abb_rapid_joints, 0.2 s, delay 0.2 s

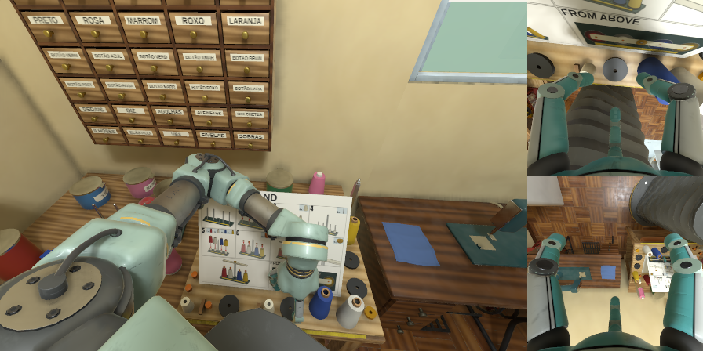R joints 155 56 -114 102 -110 150 76, 336 -339 1404, 0 0 -100, 0 100 0, 142, tips 0 -82 147, 71 41 147, -71 41 147. L joints 69 33 -95 132 -149 110 39, 323 114 947, -1 0 -100, 91 -42 -1, 70, tips 0 43 147, 37 -22 147, -37 -21 146. Torso joints 489. Base. Camera 95 47 1534, 63 43 -65, 57 -82 0
T_ROB_R: MoveAbsJ [154.9,56.0,-113.9,102.2,-110.4,149.6,75.8], vmax, fine, tool0;
T_ROB_R: g_MoveTo 142.1;
T_ROB_R: Set_thumb [0.0,-81.8,146.7];
T_ROB_R: Set_index [70.7,40.8,146.7];
T_ROB_R: Set_middle [-70.7,40.8,146.7];
T_ROB_L: MoveAbsJ [69.0,33.4,-94.6,132.2,-148.9,109.5,39.5], vmax, fine, tool0;
T_ROB_L: g_MoveTo 69.8;
T_ROB_L: Set_thumb [0.0,43.0,146.9];
T_ROB_L: Set_index [37.1,-21.7,146.7];
T_ROB_L: Set_middle [-37.1,-21.2,146.4];
Set_torso [488.8];
Set_base [0.0,0.0,0.0];

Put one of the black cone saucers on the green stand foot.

T_ROB_R: Set_middle [-70.7,40.8,146.8];
T_ROB_L: MoveAbsJ [63.2,33.5,-98.2,127.7,-155.1,104.3,39.0], vmax, fine, tool0;
T_ROB_L: g_MoveTo 70.0;
T_ROB_L: Set_thumb [0.0,42.2,146.9];
T_ROB_L: Set_index [36.9,-21.4,146.7];
T_ROB_L: Set_middle [-36.6,-20.9,146.3];
Set_base [-0.1,0.1,0.0];
